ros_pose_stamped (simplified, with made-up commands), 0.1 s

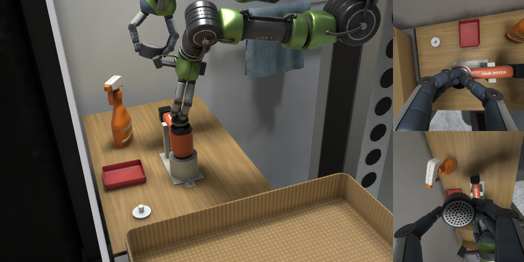R 532 -47 301, 29 11 -95, -95 17 -27, 50, tips 0 -35 144, 12 31 146, -12 32 146. L 523 103 186, 31 7 -95, -23 -96 -15, 0, tips 0 8 145, 12 -3 144, -12 -13 147. Base. Camera 805 982 677, -30 -81 -51, -93 38 -5
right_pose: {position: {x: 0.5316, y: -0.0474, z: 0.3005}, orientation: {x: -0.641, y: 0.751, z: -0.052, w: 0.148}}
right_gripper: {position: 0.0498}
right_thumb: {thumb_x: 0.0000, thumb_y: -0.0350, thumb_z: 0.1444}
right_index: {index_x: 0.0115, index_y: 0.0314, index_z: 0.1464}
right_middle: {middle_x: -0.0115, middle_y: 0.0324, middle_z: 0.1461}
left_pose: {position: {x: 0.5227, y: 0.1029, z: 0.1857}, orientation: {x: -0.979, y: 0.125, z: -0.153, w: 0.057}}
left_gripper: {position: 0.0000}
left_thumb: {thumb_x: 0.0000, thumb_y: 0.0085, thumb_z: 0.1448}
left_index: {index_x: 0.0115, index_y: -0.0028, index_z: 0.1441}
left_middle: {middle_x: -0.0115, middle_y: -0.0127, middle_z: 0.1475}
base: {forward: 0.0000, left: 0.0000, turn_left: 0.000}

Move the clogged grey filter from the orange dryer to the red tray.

right_pose: {position: {x: 0.5315, y: -0.0473, z: 0.3007}, orientation: {x: -0.641, y: 0.751, z: -0.051, w: 0.148}}
right_gripper: {position: 0.0349}
right_thumb: {thumb_x: 0.0000, thumb_y: -0.0008, thumb_z: 0.1325}
right_index: {index_x: 0.0115, index_y: 0.0027, index_z: 0.1366}
right_middle: {middle_x: -0.0115, middle_y: 0.0037, middle_z: 0.1363}
left_pose: {position: {x: 0.5241, y: 0.1023, z: 0.1888}, orientation: {x: -0.979, y: 0.125, z: -0.153, w: 0.057}}
left_thumb: {thumb_x: 0.0000, thumb_y: 0.0013, thumb_z: 0.1417}
left_index: {index_x: 0.0115, index_y: -0.0025, index_z: 0.1436}
left_middle: {middle_x: -0.0115, middle_y: -0.0024, middle_z: 0.1431}
base: {forward: 0.0000, left: -0.0002, turn_left: 0.000}
